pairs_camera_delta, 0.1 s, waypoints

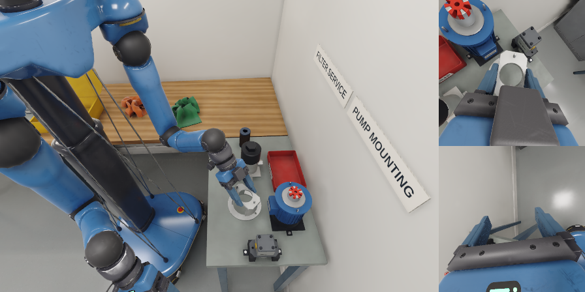R -142 410 544, 51 81 28, -85 44 29, 94. L 88 168 727, 48 84 26, -71 55 -44, 58. Base. Camera 836, -4 -66 -75

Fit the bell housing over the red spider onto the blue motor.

R: position x=+0 y=+0 z=+0 rotation rx=+0.3 ry=-0.1 rz=+0.6 | L: position x=+21 y=-44 z=-58 rotation rx=+0.1 ry=+8.7 rz=+10.1 grip=-10 | base forward=+0 left=+0 turn_left=+0.0
